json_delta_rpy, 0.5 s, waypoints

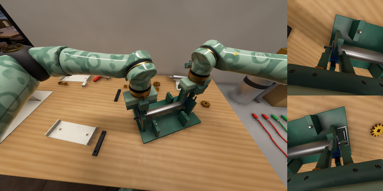R 508 -172 99, -1 0 -100, 40 -92 0, 29. L 417 37 99, 0 1 -100, 41 -91 -1, 29. Base. Head 5 47. Camera 193 6 444, 68 6 -73, 8 -100 0

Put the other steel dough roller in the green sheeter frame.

{"right": {"position": {"x": 1.3, "y": -0.7, "z": 105.8}}, "left": {"position": {"x": -0.5, "y": -0.3, "z": 109.8}, "rotation": {"roll": 0.0, "pitch": -0.1, "yaw": 0.0}}, "base": {"forward": 0.1, "left": 0.0, "turn_left": 0.0}}
